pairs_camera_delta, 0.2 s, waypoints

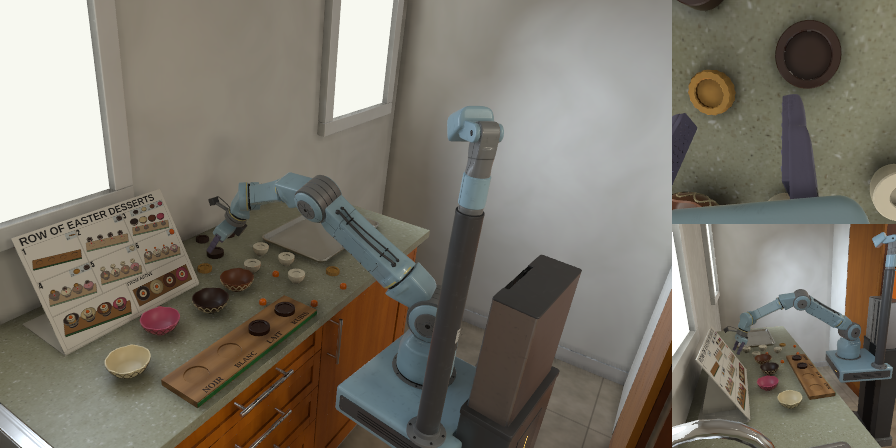R -364 48 1698, -54 68 49, 29 -40 87, 65. Base. Camera 884, 7 -90 -43

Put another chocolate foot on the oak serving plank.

position x=-12 y=-3 z=+25 rotation rx=+0.1 ry=+2.0 rz=+0.5 | base forward=+0 left=+0 turn_left=+0.0
